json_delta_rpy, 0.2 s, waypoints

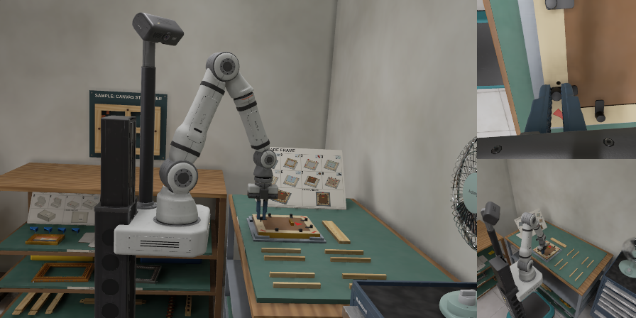R 366 122 84, 0 -1 -100, 100 5 0, 10. Base. Camera 217 -1526 567, 3 99 -16, 100 -2 5

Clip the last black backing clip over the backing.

{"arm": {"position": {"x": 2.1, "y": -1.0, "z": -13.2}, "rotation": {"roll": 0.5, "pitch": 0.0, "yaw": 0.0}, "grip": 0.00}, "base": {"forward": 0.1, "left": 0.0, "turn_left": 0.0}}
